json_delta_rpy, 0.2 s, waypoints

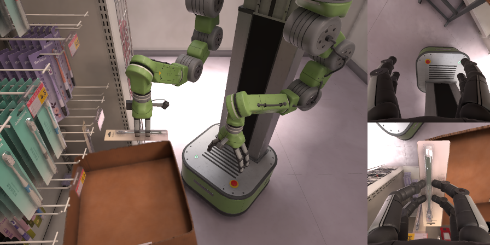R 471 -138 687, 6 -4 -100, 66 75 1, 10, tips 19 -12 146, 18 13 146, -18 13 146, -18 -13 146. L 277 123 590, 0 0 -100, 0 -100 0, 126, tips 18 74 147, 18 -74 147, -18 -74 147, -18 74 147. Camera 841 398 1320, -54 -49 -68, -68 73 2

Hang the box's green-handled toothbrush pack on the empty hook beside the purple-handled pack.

{"right": {"position": {"x": -71.5, "y": -63.6, "z": -20.3}, "rotation": {"roll": -1.8, "pitch": -1.5, "yaw": 1.0}, "grip": 0.00, "thumb": {"thumb_x": 0.0, "thumb_y": 7.2, "thumb_z": -2.7}, "index": {"index_x": 0.0, "index_y": -11.6, "index_z": -5.2}, "middle": {"middle_x": 0.0, "middle_y": -13.0, "middle_z": -5.2}, "ring": {"ring_x": 0.0, "ring_y": 13.1, "ring_z": -5.3}}, "left": {"position": {"x": 1.0, "y": 0.7, "z": -0.4}, "rotation": {"roll": 0.1, "pitch": -0.1, "yaw": 0.0}}}
